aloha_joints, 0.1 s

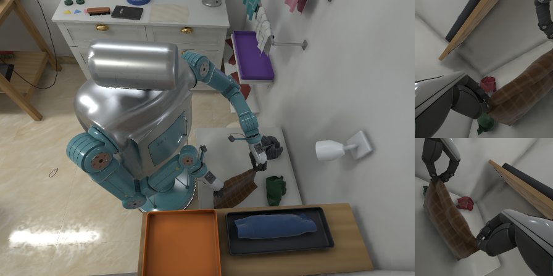R joints 19 3 -57 124 -31 -99 47, 394 -11 183, 21 -1 -98, 98 -4 21, 0, tips 16 41 123, 22 54 124, 4 51 124. L joints 21 43 -28 125 27 -64 25, 475 190 182, 19 -8 -98, -91 36 -21, 0, tips 15 -42 123, 20 -55 125, 5 -54 124. Torso joints 300. Base. Camera 470 -290 1079, -25 45 -86, 80 59 8
[0.364, 0.746, -0.493, 2.190, 0.473, -1.118, 0.442, 0.00, 0.015, -0.042, 0.123, 0.020, -0.055, 0.125, 0.005, -0.054, 0.124, 0.327, 0.050, -0.987, 2.171, -0.538, -1.733, 0.828, 0.00, 0.016, 0.041, 0.123, 0.022, 0.054, 0.124, 0.004, 0.051, 0.124, 0.300, 0.000, 0.000, 0.000]

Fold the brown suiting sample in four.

[0.359, 0.740, -0.489, 2.185, 0.473, -1.119, 0.434, 0.00, 0.017, -0.053, 0.118, 0.020, -0.045, 0.121, 0.005, -0.051, 0.123, 0.328, 0.052, -0.987, 2.167, -0.533, -1.731, 0.832, 0.00, 0.017, 0.054, 0.118, 0.021, 0.044, 0.121, 0.004, 0.049, 0.123, 0.305, 0.000, 0.000, 0.000]
